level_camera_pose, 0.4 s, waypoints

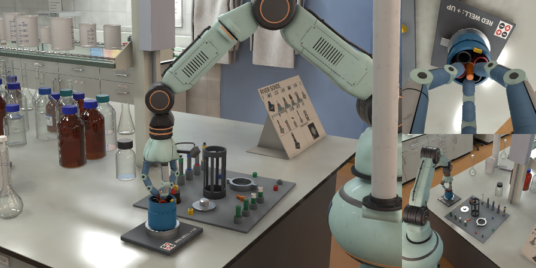R -100 515 1266, 0 100 -1, -69 -1 -73, 16, tips 0 -16 146, 14 8 146, -14 8 146. Base. Camera 1446, 0 27 96, 100 -1 0
R475629567500600499431499427016t500500500i500500500m500500500 B500500500

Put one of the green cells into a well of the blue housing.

R477618568501600500431500427018i501500500
